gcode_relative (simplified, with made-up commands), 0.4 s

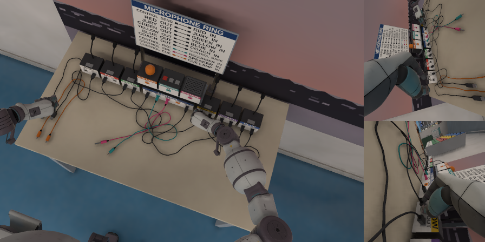R 800 -173 44, 64 15 -76, 0 98 20, 1, tips 18 42 153, 24 71 154, 8 55 78. L 552 457 215, 61 36 -70, -50 86 1, 12, tips 21 -35 153, 23 -81 154, 8 -54 93. Base. Camera 218 -181 1477, 34 5 -94, 34 -94 7

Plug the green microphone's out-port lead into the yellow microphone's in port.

T1 G91 G1 X0.0 Y0.0 Z0.0 A0.0 B0.0 C0.0 S0.0
T1 M100 (thumb) -0.4 -0.1 0.0
T1 M100 (index) 0.2 -0.2 -0.1
M100 (base) -0.3 0.0 0.0
